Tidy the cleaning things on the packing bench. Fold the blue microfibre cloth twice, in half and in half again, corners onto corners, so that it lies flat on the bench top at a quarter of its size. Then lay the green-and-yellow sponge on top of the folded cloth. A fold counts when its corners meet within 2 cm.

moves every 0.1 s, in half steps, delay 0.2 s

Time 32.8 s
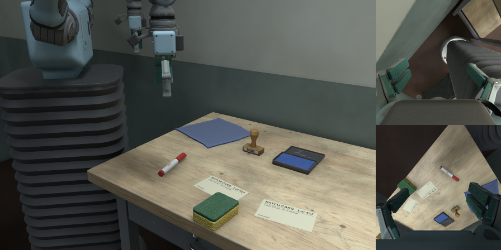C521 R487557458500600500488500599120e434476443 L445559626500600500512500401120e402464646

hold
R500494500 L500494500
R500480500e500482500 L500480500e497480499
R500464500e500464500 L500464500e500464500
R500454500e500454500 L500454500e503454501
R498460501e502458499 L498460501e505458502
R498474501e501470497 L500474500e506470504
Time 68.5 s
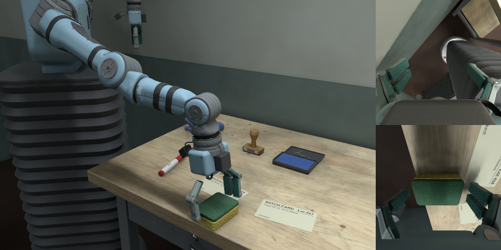C521 R517614414513598487568500573120e460545453 L445553626500600500512500401120e402458646

hold
hold
hold
hold
hold
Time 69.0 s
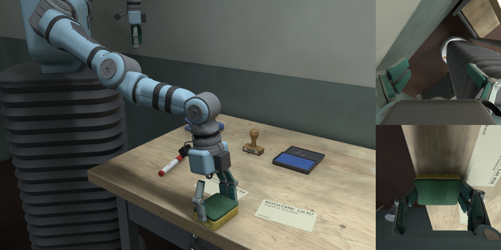C521 R517614414513598487568500573084e461544453 L445554627500600500512500401120e402458646

R500474500
R499446503
R495428508503500501500
R493422515
R494418524
R495418527
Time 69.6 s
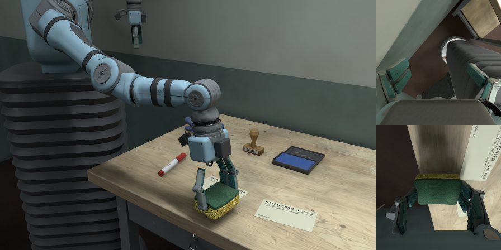C521 R517602415513598488568500573083e456547450 L445553626500600500512500401120e402458646

R495448521
R497480508
hold
hold
hold
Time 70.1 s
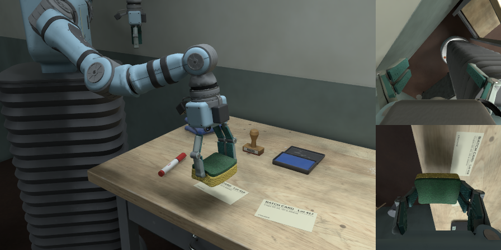C521 R516589420513598488568500573083e454546448 L445554627500600500512500401120e402458646

R502500538500472500500
R503502576500446500500
R503504593500434500500
R503506591500432500500
R503506593503430501500
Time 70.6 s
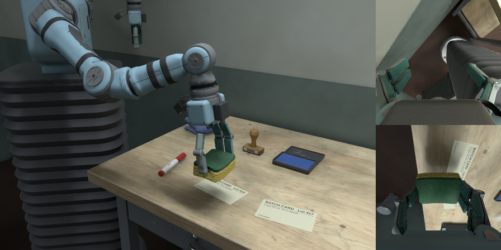C521 R517589429515598491548501588083e452552449 L445553626500600500512500401120e402458646

R505506590503432501500
R504506595502432499500
R503506593500432496500
R504506595497432493500
R503504593496432489500
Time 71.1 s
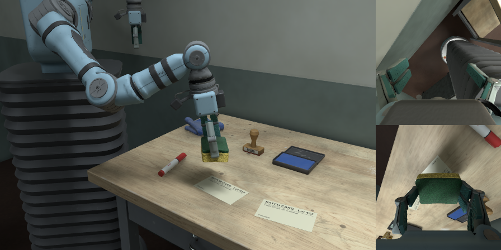C521 R518591453519598501489501599083e452559457 L445553626500600500512500401120e402458646

R501504592495432487500
R500504590495432487500
R498504591495432487500
R495504588493432488500
R492504585492434486500
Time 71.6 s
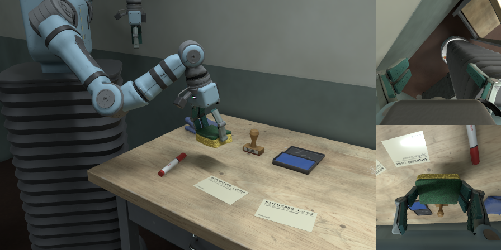C521 R518592477526596509434511574083e452568468 L445553626500600500512500401120e402458646

R490504581491434482500
R490502581491434482500
R493502582490436485500
R491502583488436485500
R491502583488436485500
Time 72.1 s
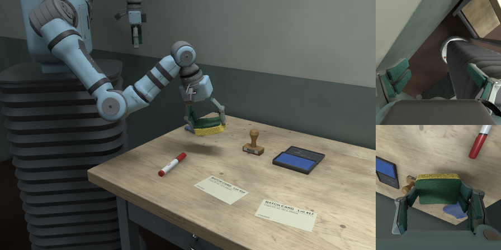C521 R516593499532593518407528521083e450575483 L445553626500600500512500401120e402458646

R493502582489436487500
R493504582488436490500
R495504581485436495500
R495508581485440501500
R498514578490464512500
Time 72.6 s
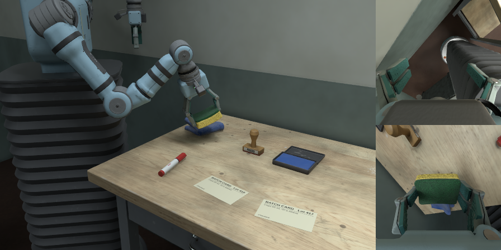C521 R514594521530592525415537463083e449576503 L445553626500600500512500401120e402458646

R501520575494486524500
R500524568494498528500
R501526564493500526500
R501528549493502522500
R500528534493502520500
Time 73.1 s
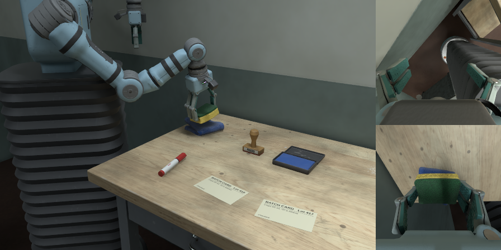C521 R514599541507597521422519441083e456565519 L445553627500600500512500401120e402458646

R498526518493502515500
R497526503494502511500
R499526496497502508500
R498524494498502507500
R499514496
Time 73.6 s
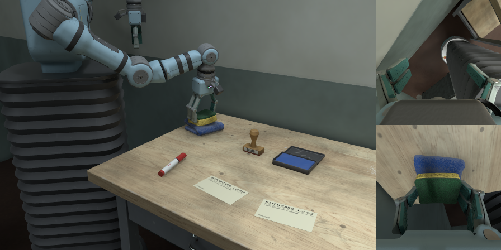C521 R514607548492599514420502440083e462558522 L445553627500600500512500401120e402458646

hold
hold
R499502498
hold
R499502498500500500536
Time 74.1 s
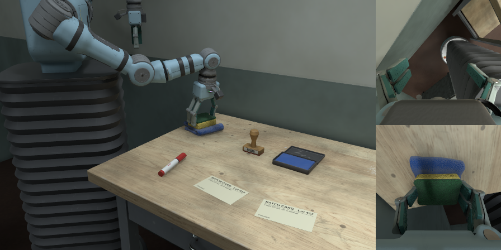C521 R514609547490598514419500441084e462557521 L445553627500600500512500401120e402458646

R500498500
R500496500
R500492500
R500488500
R504472494
R509458490
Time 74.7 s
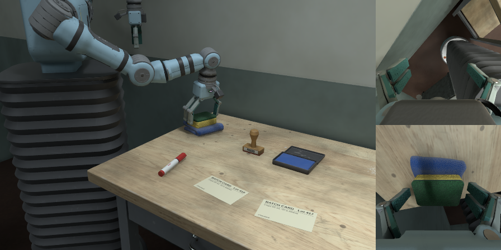C521 R514608547490598514419500441120e462557521 L445553626500600500512500401120e402458646

R517448483
R526446477
R537444469
R546444463
R551442461
